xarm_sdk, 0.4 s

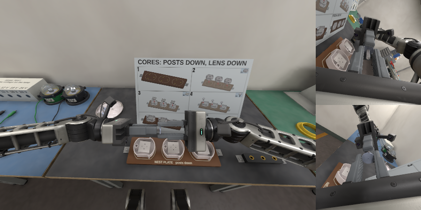R 283 -11 945, -1 100 0, 71 1 71, 23. L 285 15 947, 0 -100 0, -71 0 71, 19. Base. Head 0 46. Camera 121 0 1217, 70 0 -72, 0 -100 0
right.set_servo_cartesian([283.5, -10.7, 944.6, 90.3, -45.1, -179.9])
right.set_gripper_position(178)
left.set_servo_cartesian([284.9, 15.4, 946.7, 89.9, -45.1, -0.1])
left.set_gripper_position(147)
base.move(0.0, 0.0, 0.0)
head.move(0.1, 45.8)

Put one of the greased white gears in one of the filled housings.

right.set_servo_cartesian([284.6, -12.7, 944.3, 90.3, -45.1, -179.9])
right.set_gripper_position(0)
left.set_servo_cartesian([284.9, 21.9, 946.4, 89.9, -45.1, -0.1])
